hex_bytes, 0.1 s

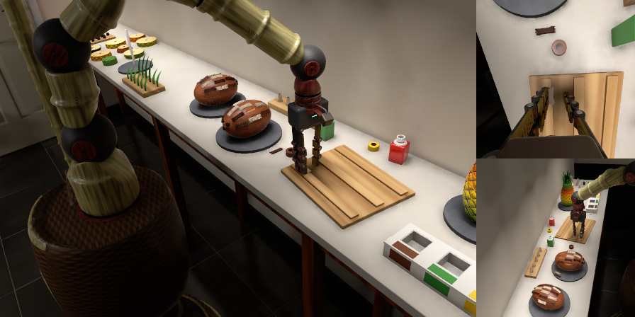R 125 619 883, 0 100 0, 90 0 44, 34. Base. Camera 1510, -6 55 83, 99 11 0

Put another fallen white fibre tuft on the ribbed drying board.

8028107FC800800800BE7800800800
